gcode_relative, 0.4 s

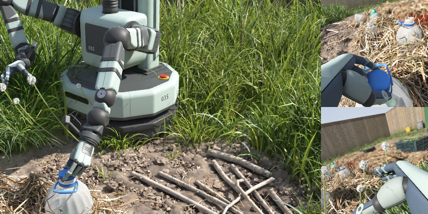R 459 -91 319, 29 90 -33, 96 -27 12, 81, tips 13 -10 103, 18 89 104, 3 90 105, -11 90 102. L 686 422 200, 47 -36 -81, -60 -80 0, 27, tips 13 -11 104, 20 -63 105, 6 -38 53, -8 -36 47. Camera 1558 1480 1013, -72 -57 -40, -63 78 2

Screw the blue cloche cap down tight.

T1 G91 G1 X0.0 Y-0.2 Z0.0
T2 G91 G1 X0.8 Y-0.5 Z-1.3 A0.0 B0.0 C-13.6 S11.7
T2 M100 (thumb) 1.1 0.8 0.9
T2 M100 (index) 0.6 -1.6 1.7
